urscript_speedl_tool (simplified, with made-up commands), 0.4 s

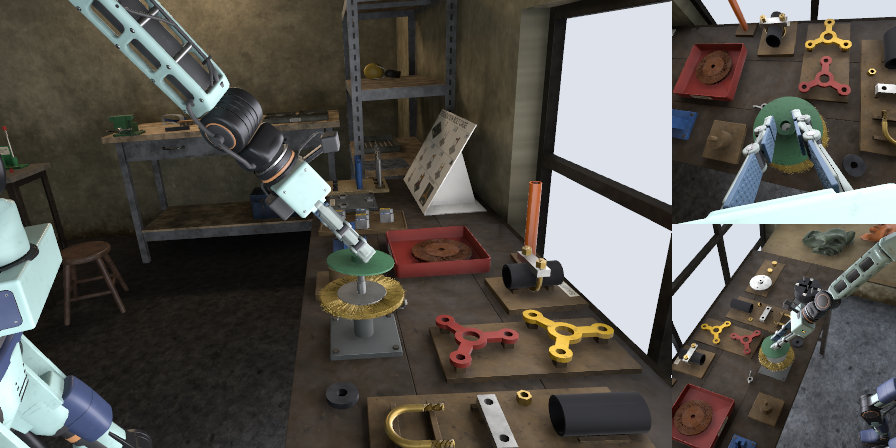R 15 291 687, 57 79 23, 37 0 -93, 27. Base. Camera 471, -2 34 94, 100 7 0

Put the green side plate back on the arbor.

speedl(in_tool([-0.019, 0.000, 0.019, 0.00, -0.01, -0.03]), a=5)
rq_move(232)
set_base([0.000, 0.000, 0.000])
